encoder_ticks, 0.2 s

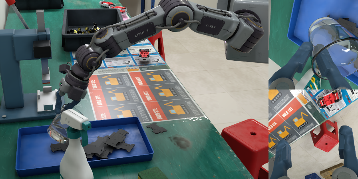R joints 155 0 4 76 8 -80 -4, 447 -211 361, 0 0 -100, 0 -100 0, 72. L joints 119 29 -1 58 14 -28 -101, 554 485 145, 43 23 -88, -77 -41 -48, 2. Torso joints 412. Base. Camera 198 1383 713, 14 -88 -46, -98 -17 3
3817,2045,2092,2907,2135,1139,2004,72,3403,2373,2040,2703,2207,1727,899,2,412,0,0,2048

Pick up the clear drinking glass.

3816,2044,2092,2906,2135,1139,2004,72,3465,2395,2030,2864,2193,1951,904,0,412,0,0,2048
